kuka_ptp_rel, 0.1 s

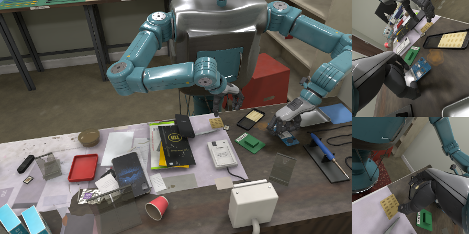R joints 93 34 -72 108 105 -74 -42, 449 -43 59, 0 1 -100, -39 92 1, 67, tips 15 6 124, 21 88 126, 4 89 125. L joints 91 44 -74 99 92 -59 -31, 575 118 25, 10 -1 -99, -19 98 -3, 25, tips 16 -19 106, 17 -74 107, 6 -43 68. Torso joints 126. Base. Camera 1172 -288 646, -77 7 -63, 13 99 -5

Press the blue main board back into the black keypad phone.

R: PTP_REL {A1 0.56, A2 -4.67, A3 -1.01, A4 -3.27, A5 -0.13, A6 -0.81, A7 -1.15}
R: GRIP(67.6)
L: GRIP(9.7)
